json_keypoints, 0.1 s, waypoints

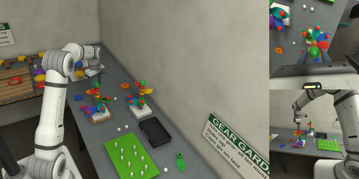R 464 407 261, 0 0 -100, -97 -23 -1, 45. Base. Camera 64 -543 1037, 46 63 -62, 83 -56 4
{"arm": {"points": [463.5, 407.1, 380.9, 495.5, 414.8, 261.1, 432.6, 400.0, 260.7]}, "base": [0.0, 0.0, 0.000]}

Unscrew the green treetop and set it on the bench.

{"arm": {"points": [463.6, 406.6, 381.2, 496.2, 404.6, 261.3, 431.7, 410.1, 261.1]}, "base": [-0.2, 0.0, 0.000]}
